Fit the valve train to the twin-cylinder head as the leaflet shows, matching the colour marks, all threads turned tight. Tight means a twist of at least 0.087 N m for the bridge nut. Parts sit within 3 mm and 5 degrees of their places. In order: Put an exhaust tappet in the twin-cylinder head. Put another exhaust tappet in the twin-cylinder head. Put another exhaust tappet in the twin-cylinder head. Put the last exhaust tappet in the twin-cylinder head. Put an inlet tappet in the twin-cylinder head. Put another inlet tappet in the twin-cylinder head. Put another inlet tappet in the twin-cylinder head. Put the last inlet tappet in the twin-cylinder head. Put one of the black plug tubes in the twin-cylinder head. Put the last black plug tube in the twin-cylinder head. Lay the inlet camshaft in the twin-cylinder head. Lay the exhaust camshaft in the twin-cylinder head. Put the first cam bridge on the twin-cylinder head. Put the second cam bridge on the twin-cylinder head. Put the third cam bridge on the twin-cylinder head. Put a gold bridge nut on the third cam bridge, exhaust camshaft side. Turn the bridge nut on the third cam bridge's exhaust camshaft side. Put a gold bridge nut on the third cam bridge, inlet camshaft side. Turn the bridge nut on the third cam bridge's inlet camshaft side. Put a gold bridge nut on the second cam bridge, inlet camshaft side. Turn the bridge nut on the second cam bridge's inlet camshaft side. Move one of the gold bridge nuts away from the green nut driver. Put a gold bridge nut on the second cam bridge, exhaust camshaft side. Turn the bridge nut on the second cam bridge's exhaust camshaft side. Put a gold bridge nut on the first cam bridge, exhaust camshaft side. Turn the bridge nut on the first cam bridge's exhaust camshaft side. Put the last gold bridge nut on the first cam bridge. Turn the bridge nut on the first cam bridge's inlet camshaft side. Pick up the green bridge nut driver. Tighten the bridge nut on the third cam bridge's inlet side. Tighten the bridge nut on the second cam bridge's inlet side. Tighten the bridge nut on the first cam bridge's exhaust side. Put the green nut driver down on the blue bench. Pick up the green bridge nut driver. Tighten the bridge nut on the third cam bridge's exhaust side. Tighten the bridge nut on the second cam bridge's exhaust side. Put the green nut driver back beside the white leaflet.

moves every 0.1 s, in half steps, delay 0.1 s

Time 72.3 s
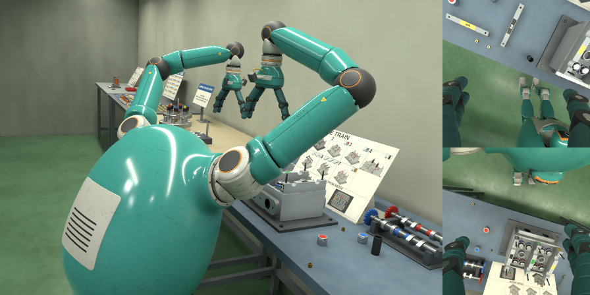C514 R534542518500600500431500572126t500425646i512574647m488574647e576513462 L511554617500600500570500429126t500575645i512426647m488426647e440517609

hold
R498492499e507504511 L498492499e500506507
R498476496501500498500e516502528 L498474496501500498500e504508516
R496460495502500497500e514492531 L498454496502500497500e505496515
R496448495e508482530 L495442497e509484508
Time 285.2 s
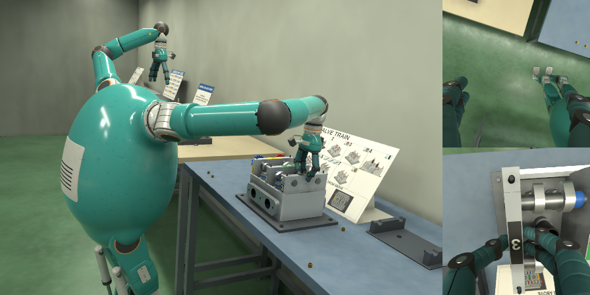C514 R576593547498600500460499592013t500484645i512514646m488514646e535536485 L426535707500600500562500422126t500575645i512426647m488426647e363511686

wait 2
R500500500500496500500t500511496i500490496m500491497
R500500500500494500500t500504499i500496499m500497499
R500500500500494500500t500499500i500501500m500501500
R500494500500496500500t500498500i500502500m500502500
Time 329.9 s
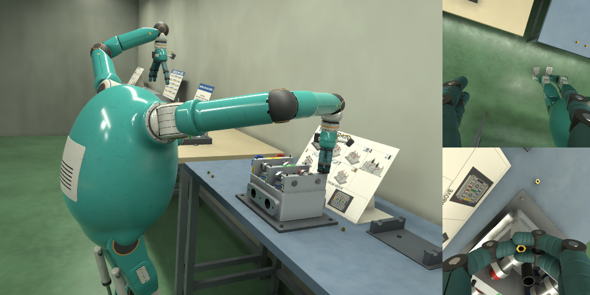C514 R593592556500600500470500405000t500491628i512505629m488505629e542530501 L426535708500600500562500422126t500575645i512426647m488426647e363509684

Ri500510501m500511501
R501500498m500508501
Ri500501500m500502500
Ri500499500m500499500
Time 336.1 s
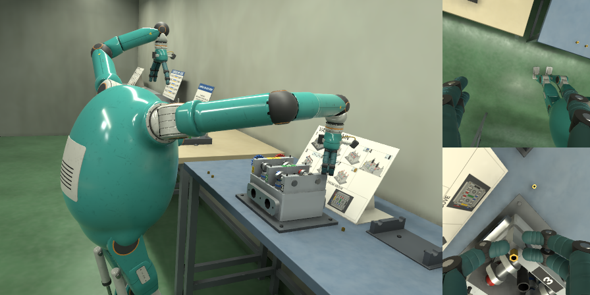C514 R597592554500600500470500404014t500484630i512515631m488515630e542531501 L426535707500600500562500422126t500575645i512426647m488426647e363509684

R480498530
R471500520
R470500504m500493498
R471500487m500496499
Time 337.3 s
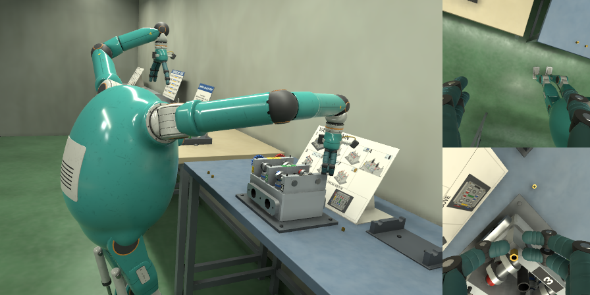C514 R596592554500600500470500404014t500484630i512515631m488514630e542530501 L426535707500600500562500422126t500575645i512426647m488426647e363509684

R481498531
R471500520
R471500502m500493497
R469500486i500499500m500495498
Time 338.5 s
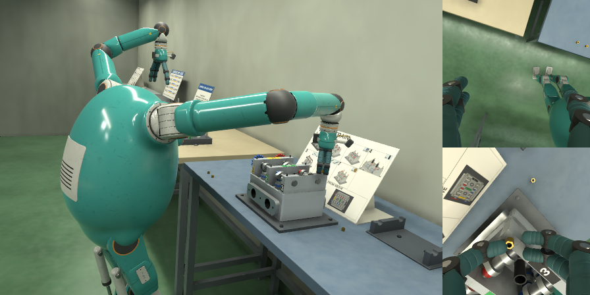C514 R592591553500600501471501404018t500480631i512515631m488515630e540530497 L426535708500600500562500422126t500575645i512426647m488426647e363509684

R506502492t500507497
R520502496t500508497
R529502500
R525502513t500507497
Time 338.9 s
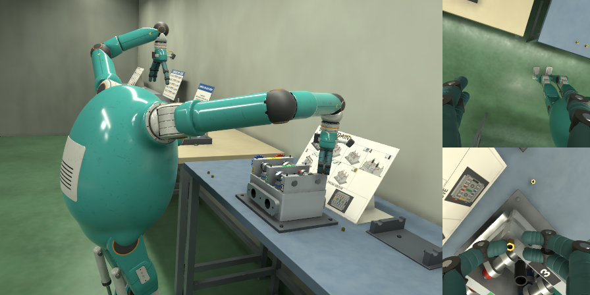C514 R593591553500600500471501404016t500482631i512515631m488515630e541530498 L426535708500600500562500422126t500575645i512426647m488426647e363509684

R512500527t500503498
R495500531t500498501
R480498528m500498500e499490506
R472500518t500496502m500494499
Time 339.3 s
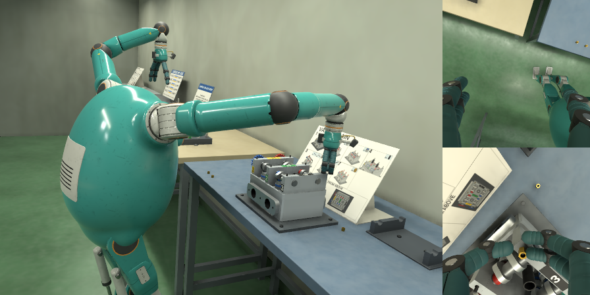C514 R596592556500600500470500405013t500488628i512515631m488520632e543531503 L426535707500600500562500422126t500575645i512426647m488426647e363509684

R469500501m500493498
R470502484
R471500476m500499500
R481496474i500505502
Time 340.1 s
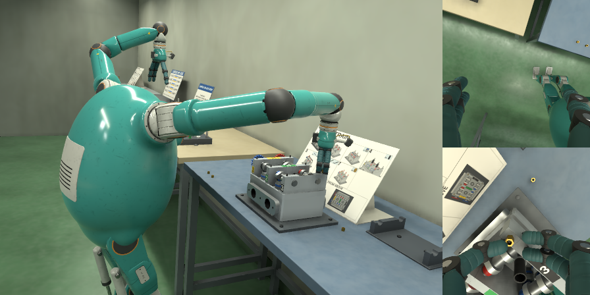C514 R593591553500600501471501404017t500481631i512515631m488515631e540530498 L425535708501600500562499422126t500575645i512426647m488426647e362509684

R512498527
R493498534
R480498530
R470500517m500494498
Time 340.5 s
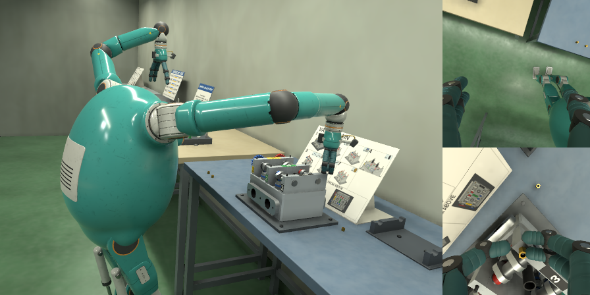C514 R596591556500600500470500405017t500484629i512515631m488520632e543531503 L426535707500600500562500422126t500575645i512426647m488426647e363509684

R470500499m500492497
R470500484i500499500m500496499
R471500476t500499501m500499500
R481496474i500505502
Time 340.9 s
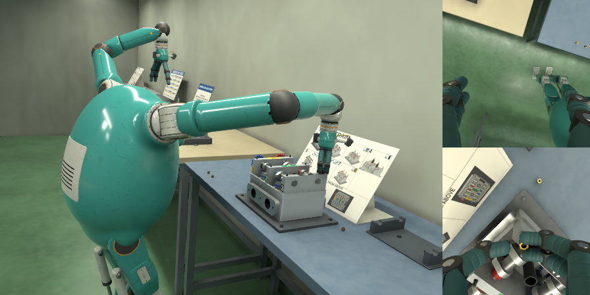C514 R593592556501600501470501405011t500484629i512511629m488514630e541530499 L427535707500600500562500422126t500575645i512426647m488426647e363509684

R509496475
R532502488i500501500m500501500
R540506499t500503498
R529504513t500504498e514500533
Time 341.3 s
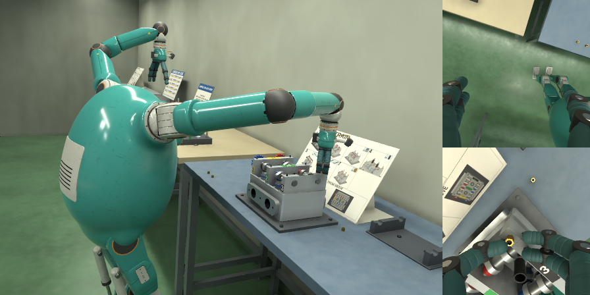C514 R593591553501600501471501404017t500481631i512515631m488514630e540530498 L425535708501600500562499422126t500575645i512426647m488426647e362509684

R512498527e512496532
R492496532
R480500528t500499500
R472500518t500499500m500494498
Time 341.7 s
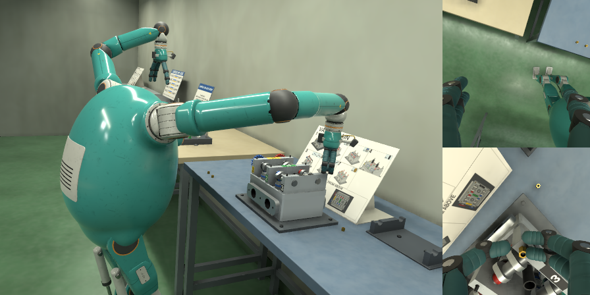C514 R596591556500600500470500405016t500484629i512515631m488520632e543530503 L426535707500600500562500422126t500575645i512426647m488426647e363509684

R469500501m500493497
R470500484
R471500476m500499500
R484498473i500505502m500501501
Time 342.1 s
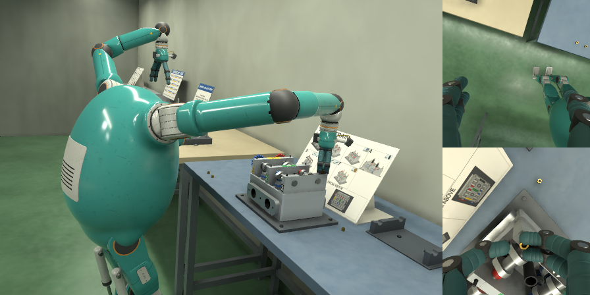C514 R593592556501600501470501405012t500484629i512511629m488514630e541530500 L427535707500600500562500422126t500575645i512426647m488426647e363509684

R511496476i500502501
R530502487
R541504497t500503499
R530504511
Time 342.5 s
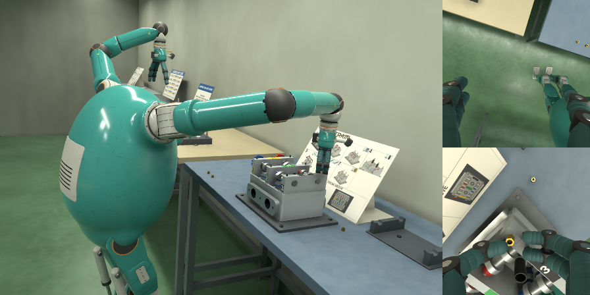C514 R593591553500600501471501404017t500481630i512515631m488515631e540530498 L425535708501600500562499422126t500575645i512426647m488426647e362509684

R512500527
R492498532
R482498529m500498499
R487500523m500494498
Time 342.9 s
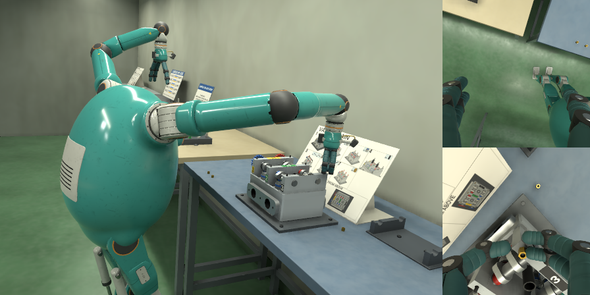C514 R596592556500600500470500405016t500484629i512515631m488520633e543531503 L426535707500600500562500422126t500575645i512426647m488426647e363509684

Rt500499501m500492497
Rt500499500m500493497
hold
R499498497
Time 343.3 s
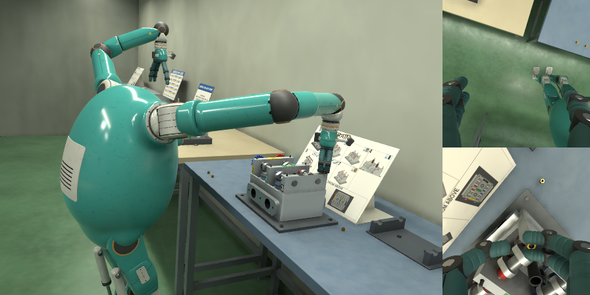C514 R594592559500600500470500405015t500484630i512516631m488516631e543531504 L426535708500600500562500422126t500575645i512426647m488426647e363509684

R496498485i500499499
R492494474
R494484480
R500476489500498500500t500497500i500503500m500505501
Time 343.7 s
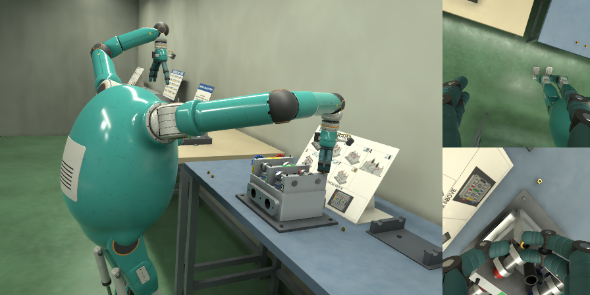C514 R593591556500600500470501405012t500484629i512514630m488511629e542530501 L426535708500600500562500422126t500575645i512426647m488426647e363509684

R508468486500486500500m500506501
R517468477499474502500m500506501
R526478466499460502500e500492504
R532494459500446500500
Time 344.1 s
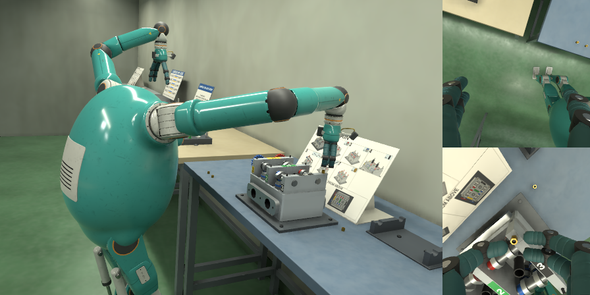C514 R595584553500600500480500402019t500481629i512517630m488516630e541529500 L426535708500600500562500422126t500575645i512426647m488426647e363509684

R532510458501436498500i500501500
R532524459501430498500
R528532467498430499500
R524538471498428499500
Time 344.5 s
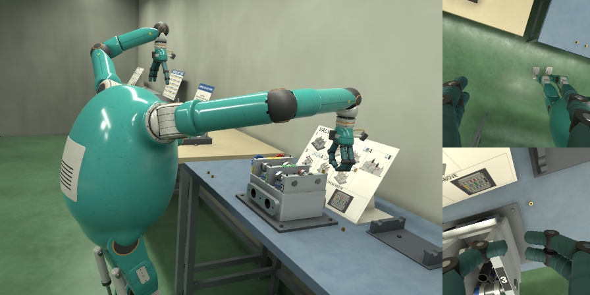C514 R602586544500600501526501403021t500481629i512518630m488518630e541530499 L426535707500600500562500422126t500575645i512426647m488426647e363509684

R520544476501428498500
R516548479501428498500
R513552482500428500500e504514502
R511552485500428500500
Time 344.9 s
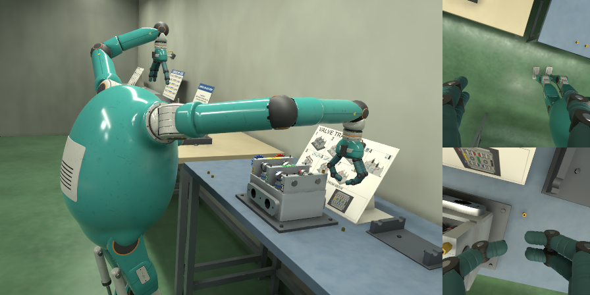C514 R607595538500600501572500431021t500481629i512518630m488518630e542535499 L426535707500600500562500422126t500575645i512426647m488426647e363509684

R509552489501428498500
R509554491501430498500
R508554493498428499500
R504554495498430499500
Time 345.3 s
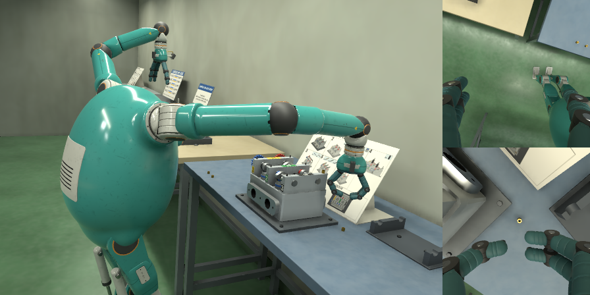C514 R609607535500600501598501479021t500481629i512518630m488518630e543539500 L426535708500600500562500422126t500575645i512426647m488426647e363509684

R503556497501434498500
R501554498501442498500
R501548498500456500500
R500540500500470500500
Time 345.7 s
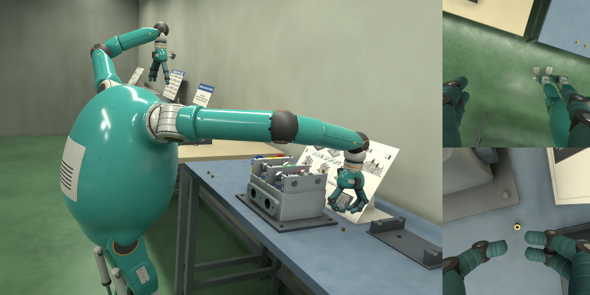C514 R610620534500600500596500528021t500481629i512518630m488518630e544545500 L426535707500600500562500422126t500575645i512426647m488426647e363509684

R502530501500486500500
R500522500e504504506
hold
R500502500500500500500
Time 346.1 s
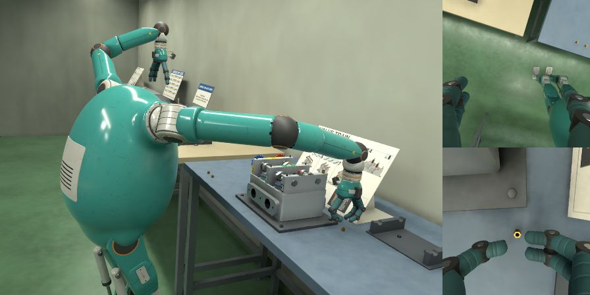C514 R610627534499600500591500541021t500481629i512518630m488518630e545548502 L426535707500600500562500422126t500575645i512426647m488426647e363509684

R500498500
hold
R500502500500506500500
R499506502500532500500
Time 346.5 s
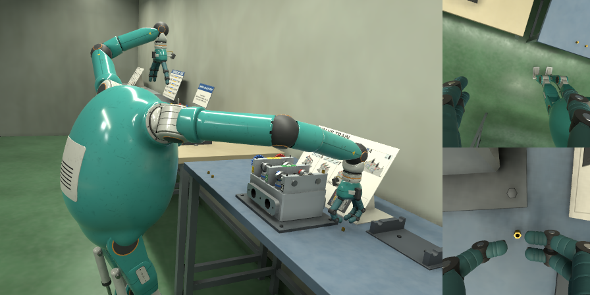C514 R610627534499600500591500541021t500481629i512518630m488518630e545548502 L426535707500600500562500422126t500575645i512426647m488426647e363509684

R497510503500556500500
R497514501500566500500
R500518500500562500500
R500520500500536500500
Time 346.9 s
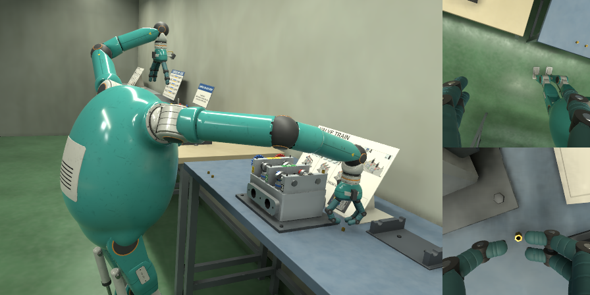C514 R609629535500600500600500506021t500481629i512518630m488518630e545549502 L426535707500600500562500422126t500575645i512426647m488426647e363509684

R500518500500512500500
R500512500
R500508500
hold
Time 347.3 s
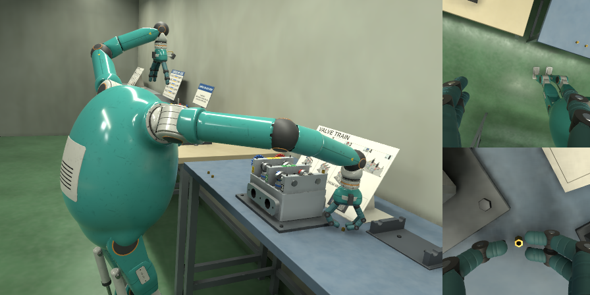C514 R609633535499600500599501490021t500481629i512518630m488518630e545550503 L426535707500600500562500422126t500575645i512426647m488426647e363509684

R500502500
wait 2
R500502500
R500504500
R500506500
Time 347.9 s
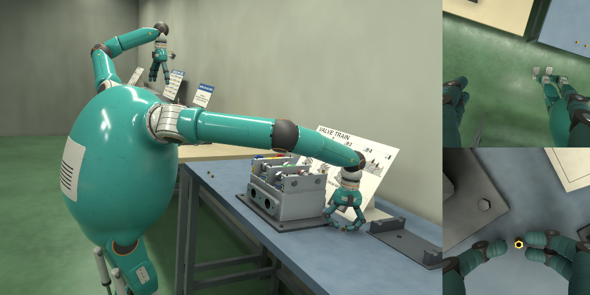C514 R609633535500600500599500490021t500481629i512518630m488518630e546551503 L426535707500600500562500422126t500575645i512426647m488426647e363509684

R500508500
R500508500
R500508500
R500506500
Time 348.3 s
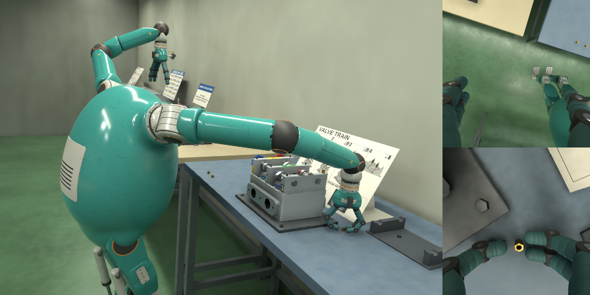C514 R609635535500600500599500490021t500481629i512518630m488518630e546552503 L426535707500600500562500422126t500575645i512426647m488426647e363509684

R500500500i500500501m500500501
Rt500500501
hold
hold
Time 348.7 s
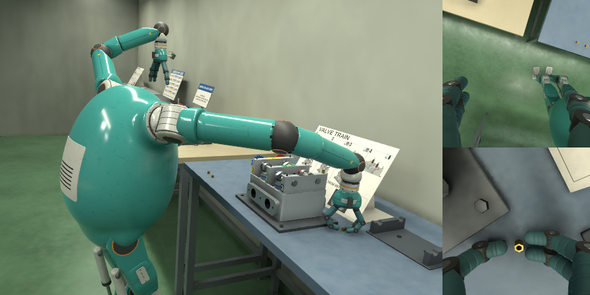C514 R609635535500600500599500490020t500481629i512518630m488518630e546552503 L426535708500600500562500422126t500575645i512426647m488426647e363509684

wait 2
Rt500503500i500497500m500497500
Rt500505500i500495500m500495500
hold
R500502500t500504500i500495500m500495500
Rt500503500i500495500m500495500
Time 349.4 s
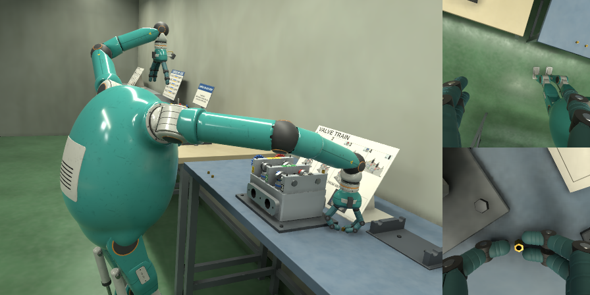C514 R609635535500600500599500490012t500485629i512514631m488514630e546552503 L426535707500600500562500422126t500575645i512426647m488426647e363509684

Rt500503500i500495500m500495500
Rt500503500i500495500m500495500
Rt500504500i500495500m500495500
R500504500t500504500i500495500m500495500
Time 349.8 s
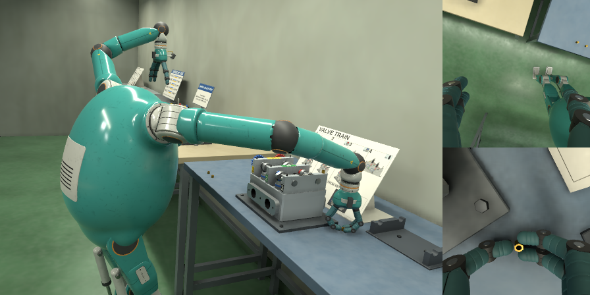C514 R609635535500600500599500490004t500488629i512509630m488509630e546552503 L426535707500600500562500422126t500575645i512426647m488426647e363509684

Rt500499500i500499500m500499500
R500502500t500500499i500500499m500500499
Rt500502498i500499499m500499499
Ri500499499
